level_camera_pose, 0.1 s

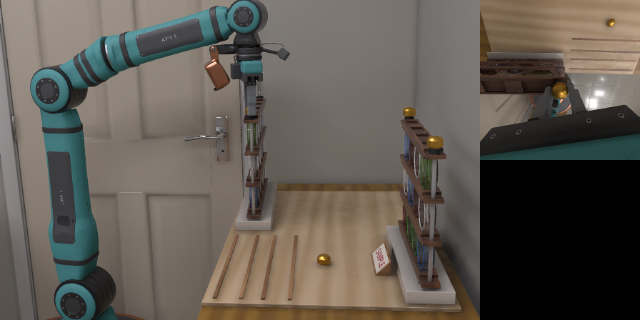R 18 239 1536, 0 100 0, 14 0 -99, 29. Camera 560, -1 23 97, 100 3 0
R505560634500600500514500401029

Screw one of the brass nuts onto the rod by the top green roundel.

R505560634500600500523500403015
